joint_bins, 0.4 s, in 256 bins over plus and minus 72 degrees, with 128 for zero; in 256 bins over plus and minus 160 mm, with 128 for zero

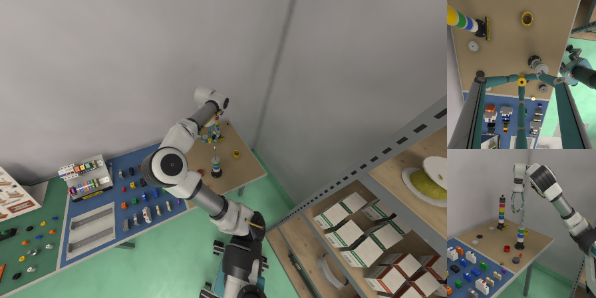R joints 144 -1 87 104 46 83 -29, 364 -598 281, 1 -1 -100, -32 95 -1, 16, tips 0 -14 198, 13 7 199, -13 8 199. Torso joints 233. Base. Head -74 53. Camera 131 -80 947, 17 -58 -80, -96 -28 0

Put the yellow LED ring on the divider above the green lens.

130 117 118 136 122 136 138 2 128 128 128 128 128 128 128 128 128 128 128 128 128 128 128
